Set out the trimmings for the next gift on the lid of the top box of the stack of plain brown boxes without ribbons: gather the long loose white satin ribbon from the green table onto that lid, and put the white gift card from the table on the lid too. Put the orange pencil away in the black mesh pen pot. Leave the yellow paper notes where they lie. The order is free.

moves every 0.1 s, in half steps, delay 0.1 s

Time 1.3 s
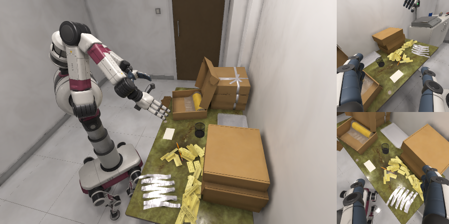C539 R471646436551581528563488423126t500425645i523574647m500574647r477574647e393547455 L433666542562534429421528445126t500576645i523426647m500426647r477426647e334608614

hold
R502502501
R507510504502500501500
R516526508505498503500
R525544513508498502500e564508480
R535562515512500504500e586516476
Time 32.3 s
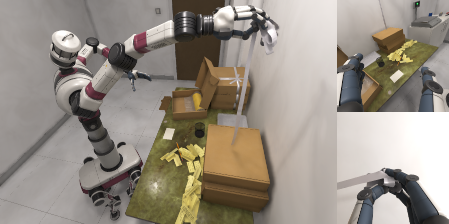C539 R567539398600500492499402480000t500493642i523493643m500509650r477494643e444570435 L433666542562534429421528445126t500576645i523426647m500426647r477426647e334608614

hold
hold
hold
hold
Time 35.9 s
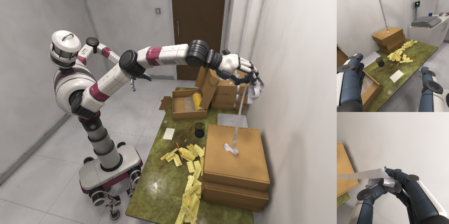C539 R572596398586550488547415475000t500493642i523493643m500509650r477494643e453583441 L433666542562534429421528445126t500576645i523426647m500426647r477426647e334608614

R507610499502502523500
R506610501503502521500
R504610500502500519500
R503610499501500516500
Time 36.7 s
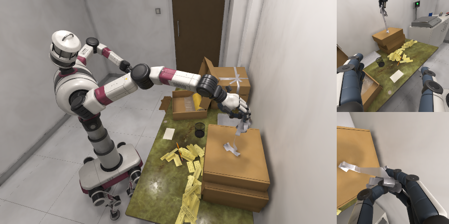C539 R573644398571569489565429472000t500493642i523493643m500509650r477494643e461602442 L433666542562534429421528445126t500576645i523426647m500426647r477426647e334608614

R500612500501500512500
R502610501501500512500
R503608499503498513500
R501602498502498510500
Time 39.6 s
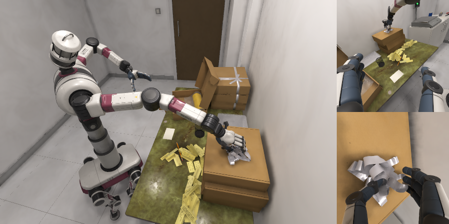C539 R573693398563577490572437472045t500467645i523530647m500530647r477531647e466629436 L433666542562534429421528445126t500576645i523426647m500426647r477426647e334608614

R492462503r500508500
R487450503
R476438504
R462432505
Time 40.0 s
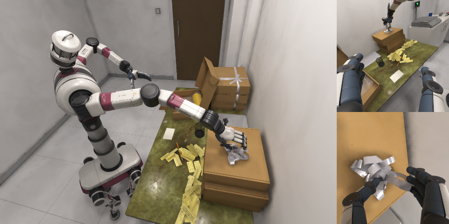C539 R571684398564577490572437472062t500460645i523539647m500540647r477539647e465621441 L433666542562534429421528445126t500576645i523426647m500426647r477426647e334608614

R439432510500500500500
R425436511
R425444511
R437456509e467438539
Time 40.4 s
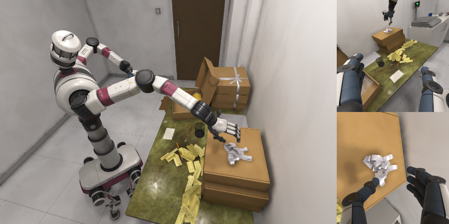C539 R558670400564576491572436472063t500459645i523540647m500540647r477540647e458604454 L433666542562534429421528445126t500576645i523426647m500426647r477426647e334608614

R456472507
R473484504
R487494500
hold
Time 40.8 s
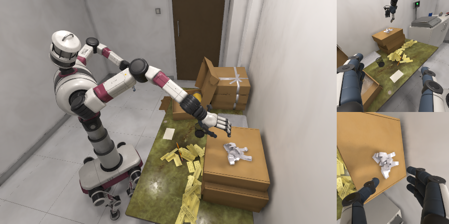C539 R550664401564576490572436472063t500459645i523540647m500540647r477540647e455598457 L433666542562534429421528445126t500576645i523426647m500426647r477426647e334608614

hold
hold
Re498486490
Re493456470
Re488438452
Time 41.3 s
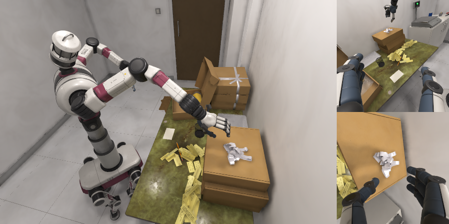C539 R550664401564577490572437472063t500459645i523540647m500540647r477540647e454594455 L433666542562534429421528445126t500576645i523426647m500426647r477426647e334608614

Re487438442
Re486446439
Re487454437
Re487462437
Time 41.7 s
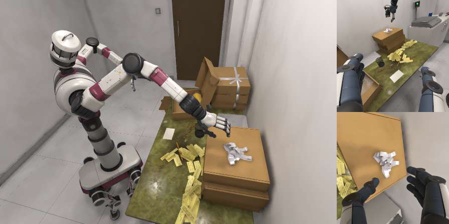C539 R550664401564576490572436472063t500459645i523540647m500540647r477540647e451582442 L433666542562534429421528445126t500576645i523426647m500426647r477426647e334608614

Re488472443
R498502504t500506500i500494500m500494500r500494500e489478454
R492504512t500512500i500488500m500488500r500488500e491484478
R479508523499498502500t500512500i500488500m500488500r500488500e488484496
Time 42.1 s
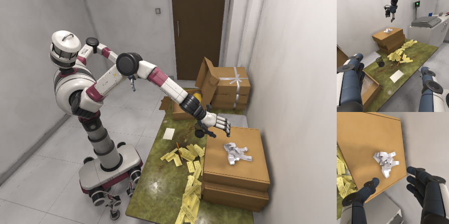C539 R549664402564576490572436472058t500461645i523537647m500537647r477537647e449577433 L433665542562534429421528445126t500576645i523426647m500426647r477426647e334608614

R462518539498496504500t500512500i500488500m500488500r500488500e483478507
R447524556499494506500t500503500i500499500m500499500r500499500e478472509
R433532571498494508500t500507498i500497499m500497499r500497499e473468509
R425538583498492508500t500506500i500495500m500495500r500494500
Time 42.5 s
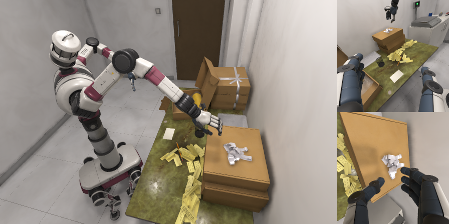C539 R541668411562578492574438475037t500472645i523527647m500527647r477527647e445571434 L433666542562534429421528445126t500576645i523426647m500426647r477426647e334608614

R420542588497492510500i500495500m500495500r500495500
R420546588499492511500i500496500m500495500r500495500
R425550588500492509500t500504499m500498500r500498500e493494501
R429554588500492509500t500501500e502504505
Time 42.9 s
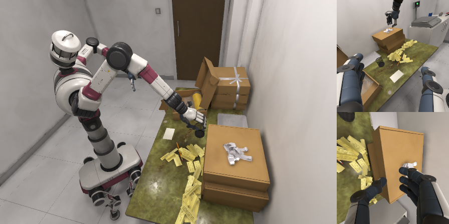C539 R524677430558581494579442480026t500478645i523522646m500521647r477521647e441567432 L433666542562534429421528445126t500576645i523426647m500426647r477426647e334608614

R433558589498492508500i500498500m500499500e511514514
R435562590498494508500
R437566589498494508500
R441570587500492509500
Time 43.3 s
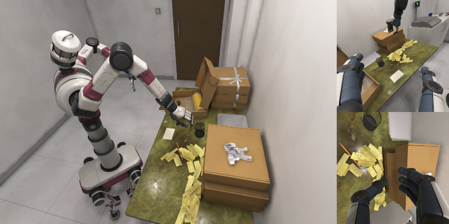C539 R508692451553585495583447485025t500478645i523520646m500520646r477521647e444572437 L433666542562534429421528445126t500576645i523426647m500426647r477426647e334608614

R445574587501492507500
R448576586499494506500
R450576587499494506500
R452576588499494506500e519560570
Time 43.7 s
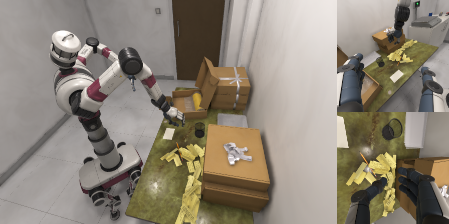C539 R496708470549587497587451490025t500478645i523520646m500520646r477520647e451583447 L433666542562534429421528445126t500576645i523426647m500426647r477426647e334608614

R452576588501494507500e511564575
R450578587501494507500e504566576
R450578587499494506500
R451578585499494506500
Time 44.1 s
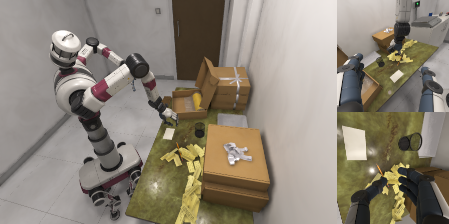C539 R487722486545589498589455493025t500478645i523520646m500520646r477520647e452597464 L433666542562534429421528445126t500576645i523426647m500426647r477426647e334608614

R451578585500494504500
R459580578500494504500
R473588563500494504500
R492592543
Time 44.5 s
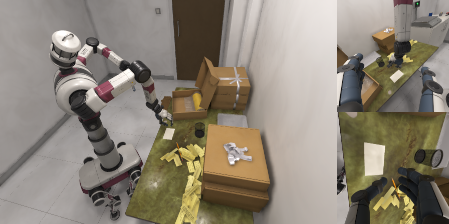C539 R478739503542591498591458497024t500478645i523520646m500520646r477520647e449615477 L433666542562534429421528445126t500576645i523426647m500426647r477426647e334608614

R508588520501498503500
R519574503
R518552496
R511532496
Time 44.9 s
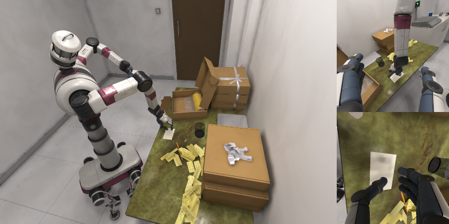C539 R480758507541591499591459498024t500478645i523520646m500520646r477520647e449630479 L433666542562534429421528445126t500576645i523426647m500426647r477426647e334608614

R505514498
hold
hold
hold
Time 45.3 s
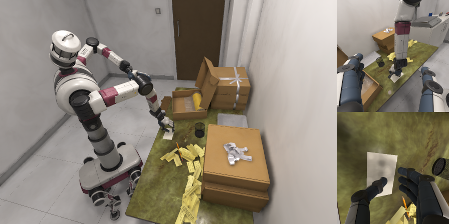C539 R480759507541591499591459498024t500478645i523520646m500520646r477520647e449632479 L433666542562534429421528445126t500576645i523426647m500426647r477426647e334608614

R500502500
R501508498
R501512498
R501512498
R500510500
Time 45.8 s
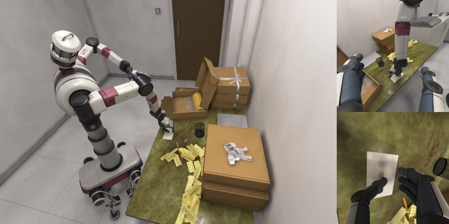C539 R480762506541591499591459498024t500478645i523520646m500520646r477520647e449634479 L433666542562534429421528445126t500576645i523426647m500426647r477426647e334608614

R498510499
R499512497
R499512497
R501512498
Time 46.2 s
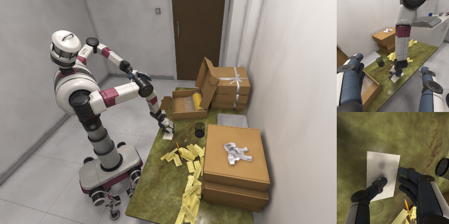C539 R480763506541591499591459498023t500479645i523520646m500520646r477520647e449636479 L433666542562534429421528445126t500576645i523426647m500426647r477426647e334608614

R502498501
Rt500497501
hold
hold
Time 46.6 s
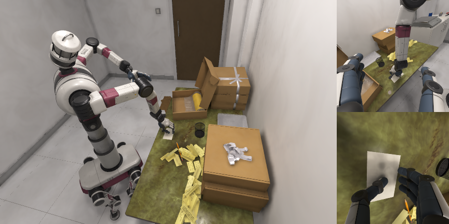C539 R480763506541591499591459498023t500479645i523520646m500520646r477520647e449636479 L434666542562534429421528445126t500576645i523426647m500426647r477426647e334608614

hold
hold
R500502500
R500504500
R495504502
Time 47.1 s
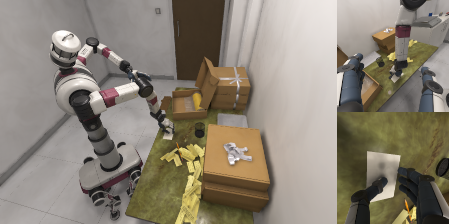C539 R480763506541591499591459498024t500479645i523520646m500520646r477520647e449636479 L433665542562534429421528445126t500576645i523426647m500426647r477426647e334608614

R489504504
R479502505
R467502508t500497501
R456502512
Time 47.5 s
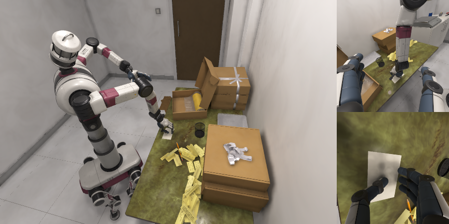C539 R475764507541591499591459498022t500480644i523520646m500520646r477520647e448636480 L433666542562534429421528445126t500576645i523426647m500426647r477426647e334608614

R448502514t500496501
R444502514
R444502514t500495501e495508506
R452502512e502512496
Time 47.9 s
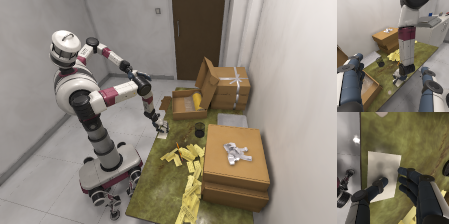C539 R465764510541591499591459498023t500480644i523520646m500520646r477520647e445636483 L433666542562534429421528445126t500576645i523426647m500426647r477426647e334608614

R462502508e502510496
R474502507t500495502
R482502504
Rt500495502
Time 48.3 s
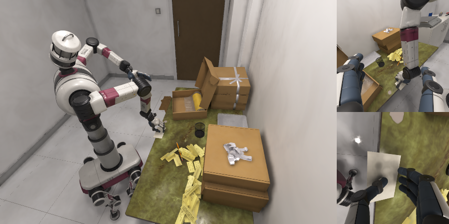C539 R459764512541591499591459498023t500479645i523520646m500520646r477520647e445637483 L433666542562534429421528445126t500576645i523426647m500426647r477426647e334608614

hold
hold
R498504499t500495501e508508488
Rt500494501e525526463
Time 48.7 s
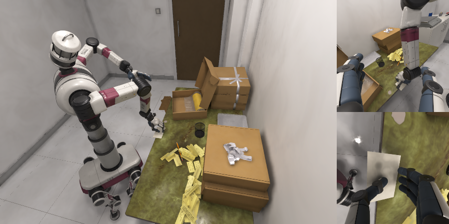C539 R459763512541591499591459498024t500479645i523520646m500520646r477520647e446637482 L433665542562534429421528445126t500576645i523426647m500426647r477426647e334608614

R497504501e539540441
Re537546436
Rt500494502e531550435
Re523550436
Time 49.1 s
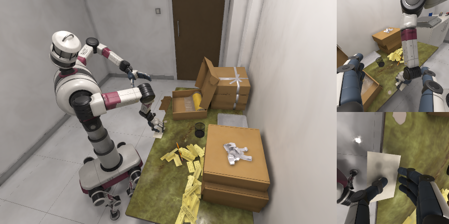C539 R459764512541591499591459498024t500478644i523520646m500520646r477520647e453646470 L433665542562534429421528445126t500576645i523426647m500426647r477426647e334608614

R501502498e516544445
R501498498e509522469
R498492499501500498500e504506488
R493486501500500491500e499498502
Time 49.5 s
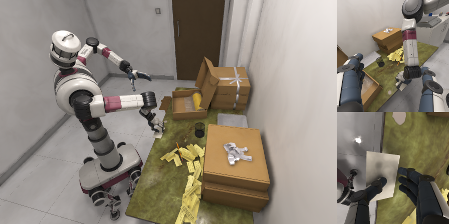C539 R458763512541591499591459498028t500475646i523520646m500520646r477520647e455651463 L433666542562534429421528445126t500576645i523426647m500426647r477426647e334608614

R482486504500498482500t500501500
R463492506500498469500t500504499
R448498510500498455500
R435502514499496444500
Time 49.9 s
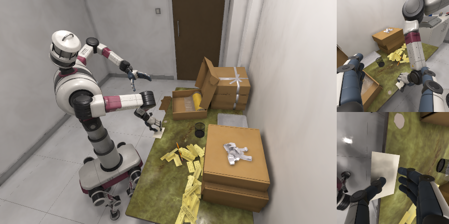C539 R450761513563577500577437500026t500477646i523520646m500520646r477520647e450654471 L433666542562534429421528445126t500576645i523426647m500426647r477426647e334608614

R439512514500496442500t500502499e407584570
R455536509501496445500e400604544
R479548501501498453500e409598521
R505538494499498470500
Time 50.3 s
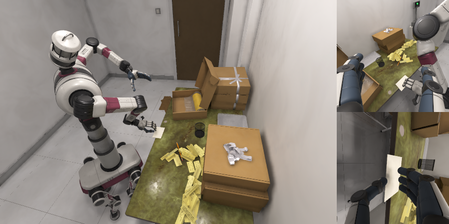C539 R443766515585552502552415501024t500478645i523520646m500520646r477520647e430673481 L433666542562534429421528445126t500576645i523426647m500426647r477426647e334608614

R525520490500500487500
R527510491500500496500
R516504495
hold
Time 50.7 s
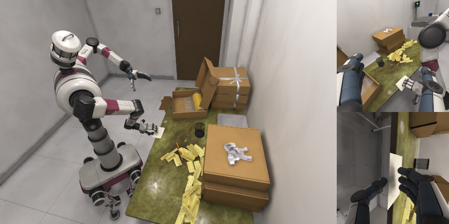C539 R448769513588547502547412501024t500478645i523520646m500520646r477520647e428676480 L433666542562534429421528445126t500576645i523426647m500426647r477426647e334608614

R503500499
hold
hold
Rt500505500i500496500m500495500r500495500
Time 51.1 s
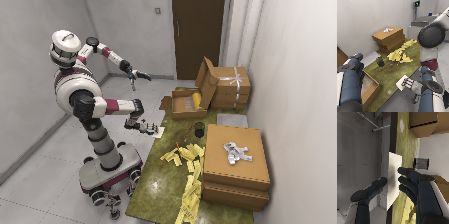C539 R448769513588547502547412501024t500478645i523520646m500520646r477520647e429676480 L433666542562534429421528445126t500576645i523426647m500426647r477426647e334608614

hold
Ri500496500m500495500r500495500
Rt500505500i500496500m500495500r500495500
Rt500505500i500496500m500495500r500495500
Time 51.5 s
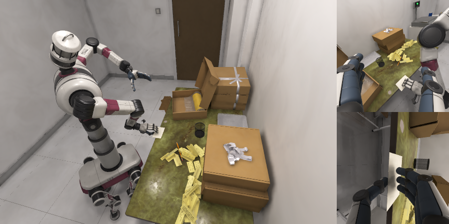C539 R448769513588547502547412501014t500483645i523515646m500515647r477515647e429676480 L433666542562534429421528445126t500576645i523426647m500426647r477426647e334608614

Rt500505500i500496500m500495500r500495500
Rt500505500i500495500m500495500r500495500
Rt500505500i500495500m500495500r500495500
Rt500505500i500495500m500495500r500494500
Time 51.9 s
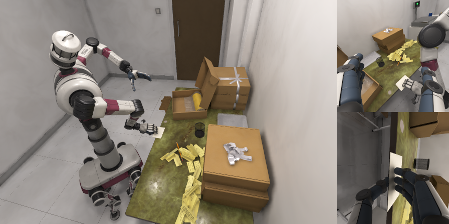C539 R448769513588547502547412501003t500489645i523510647m500509647r477509647e429676480 L433666542562534429421528445126t500576645i523426647m500426647r477426647e334608614

Rt500502500i500495500m500495500
Rt500501500i500498500m500499500r500499500
Rt500504498i500499499m500498498r500498498
Rt500508497i500498499m500497498r500496498
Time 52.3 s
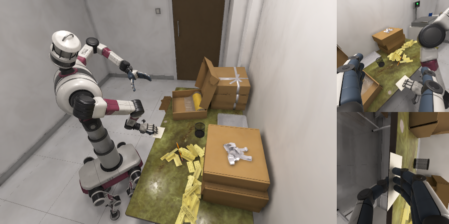C539 R448769513588547502547412501001t500489646i523508647m500508647r477508647e429676480 L433666542562534429421528445126t500576645i523426647m500426647r477426647e334608614

Rt500510495i500497498m500495497r500495497
Rt500509496m500495498r500495498
Ri500496498
Rr500495498
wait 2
R497490501
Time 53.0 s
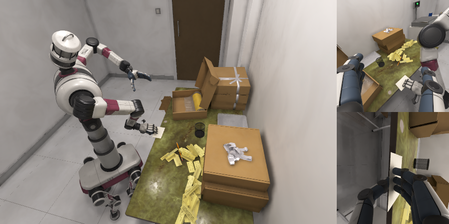C539 R448769513588547502547412501000t500491645i523508646m500507646r477507647e428676480 L433666542562534429421528445126t500576645i523426647m500426647r477426647e334608614

R496478500
R497460496501500503500
R504444491500500509500
R525432477498500517500
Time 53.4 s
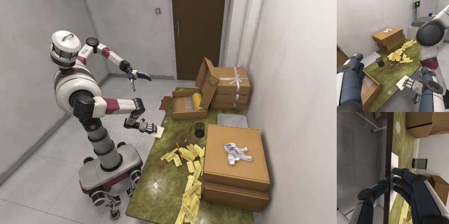C539 R447763512588548502548412501000t500492644i523508646m500507646r477506646e434669480 L433666542562534429421528445126t500576645i523426647m500426647r477426647e334608614

R544430462499500524500e590408455
R546436458499502524500e584410444
R538446465500502522500
R527462478499500515500
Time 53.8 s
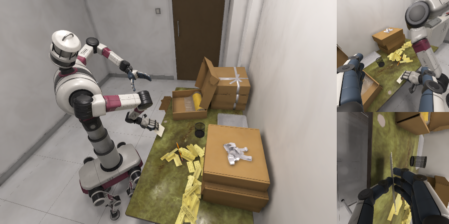C539 R455749505579562502562421501000t500493644i523508646m500507646r477506646e451651471 L433666542562534429421528445126t500576645i523426647m500426647r477426647e334608614

R518476487500500509500
R508490493
hold
Ri500495498m500495498
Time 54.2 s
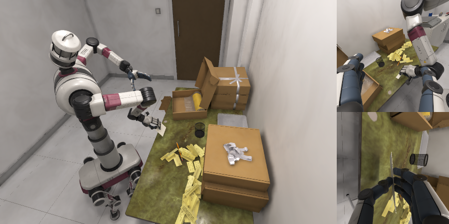C539 R458745503575566502566425501000t500493644i523508646m500507646r477506646e454646467 L433666542562534429421528445126t500576645i523426647m500426647r477426647e334608614

hold
R500498500499500502500
R506490496499498502500
R514480489499496502500
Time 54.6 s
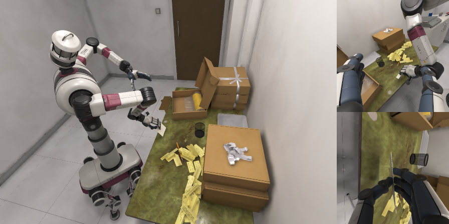C539 R458744502574567502567426502000t500492644i523507646m500507646r477506646e455645467 L433666542562534429421528445126t500576645i523426647m500426647r477426647e334608614

R526462479498492504500
R538444470497488505500
R550424458498484508500
R558410451498482508500
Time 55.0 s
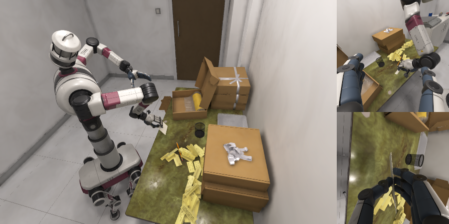C539 R467730495571570509570429510000t500492644i523507646m500507646r477506646e461630457 L433666542562534429421528445126t500576645i523426647m500426647r477426647e334608614

R564404449497482510500
R564404447497482510500
R566406448498482508500
R568408445499484506500
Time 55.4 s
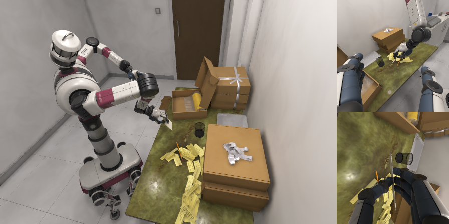C539 R481710484564575517572433520000t500492644i523507646m500507646r477506646e463606433 L433666542562534429421528445126t500576645i523426647m500426647r477426647e334608614

R573414443498488504500
R579422441499492502500
R586430440498498499500
R590438438500502496500
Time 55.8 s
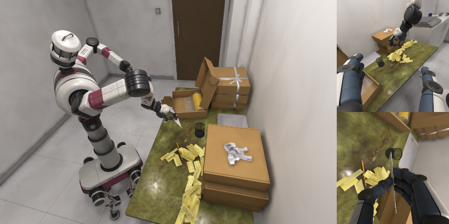C539 R495695473562575520571434524000t500492644i523507646m500507646r477506646e456590411 L433666542562534429421528445126t500576645i523426647m500426647r477426647e334608614

R592446437500506491500
R595456436501512489500
R599464433503516486500e487498469
R600468434504518484500
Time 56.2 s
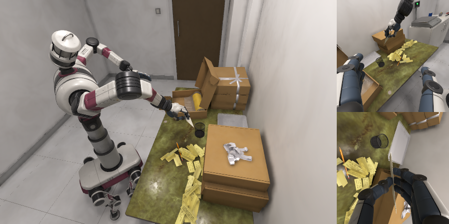C539 R516685460569570517568429519000t500492644i523507646m500507646r477506646e451587400 L433666542562534429421528445126t500576645i523426647m500426647r477426647e334608614

R600470434504518484500
R600472434504520484500
R599482436503518486500t500505498i500495498
R598494444503516486500e516530504
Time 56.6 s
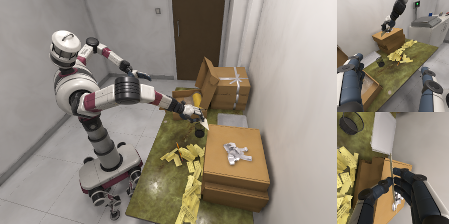C539 R537680445578562509562422508000t500492644i523507646m500507646r477506646e451591396 L433665542562534429421528445126t500576645i523426647m500426647r477426647e334608614

R592516455501512489500
R585536464500508491500
R571550475
R555554485
